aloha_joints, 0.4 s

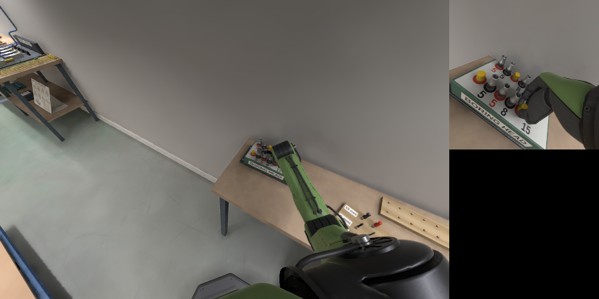R joints 14 26 84 -70 43, 544 -411 81, 1 -2 -100, 73 -69 2, 7, tips 14 34 124, 23 55 124, 5 57 123, -11 43 56. Torso joints 823. Base. Head -17 49. Camera 124 -22 755, 63 -20 -75, -30 -96 0
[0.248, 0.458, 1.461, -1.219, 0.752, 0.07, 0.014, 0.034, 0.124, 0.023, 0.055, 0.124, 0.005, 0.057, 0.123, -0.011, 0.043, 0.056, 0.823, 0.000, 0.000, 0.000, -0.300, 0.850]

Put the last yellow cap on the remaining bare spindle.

[0.257, 0.460, 1.458, -1.213, 0.750, 0.14, 0.014, 0.030, 0.124, 0.023, 0.059, 0.124, 0.004, 0.061, 0.124, -0.011, 0.043, 0.056, 0.823, 0.000, 0.000, -0.001, -0.297, 0.850]
